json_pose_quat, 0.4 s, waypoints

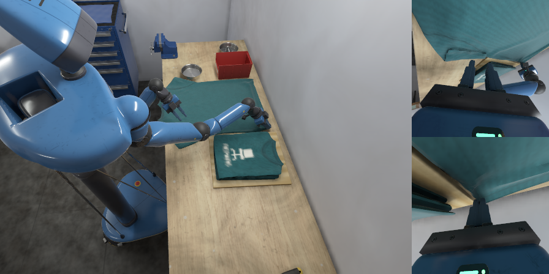R 777 -431 918, 42 -53 -74, 78 62 0, 3. L 414 -74 1001, 23 -57 -79, 90 -18 39, 26. Base. Camera -117 -746 1991, 43 39 -81, 70 -71 3
{"right": {"position": [0.777, -0.431, 0.918], "rotation": [0.323, 0.405, 0.841, -0.157], "gripper": 0.003}, "left": {"position": [0.414, -0.074, 1.001], "rotation": [0.316, 0.762, 0.559, -0.083], "gripper": 0.026}, "base": [0.000, 0.000, 0.000]}

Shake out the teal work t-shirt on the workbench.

{"right": {"gripper": 0.005}, "left": {"position": [0.396, -0.091, 0.983], "rotation": [0.277, 0.680, 0.671, -0.099]}}
